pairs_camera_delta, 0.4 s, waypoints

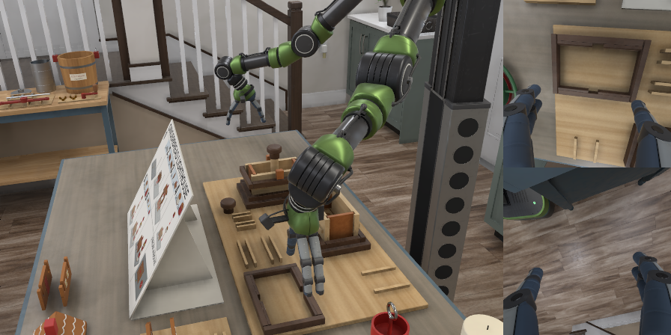R -25 -198 2026, 4 90 44, -100 4 0, 126, tips 0 -75 146, 12 74 147, -12 74 147. L 99 198 967, 2 94 34, -22 -33 92, 126, tips 0 75 146, 12 -74 146, -12 -74 146. Base. Camera 699, -4 -90 -44

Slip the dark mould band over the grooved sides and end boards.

R: position x=+0 y=+0 z=+0 rotation rx=-0.1 ry=+0.0 rz=+0.0 | L: position x=-13 y=+4 z=+6 rotation rx=+3.0 ry=-39.0 rz=-18.2 thumb thumb_x=+0 thumb_y=+0 thumb_z=+0 index index_x=+0 index_y=+0 index_z=+0 middle middle_x=+0 middle_y=+0 middle_z=+0 | base forward=+0 left=+0 turn_left=+0.0
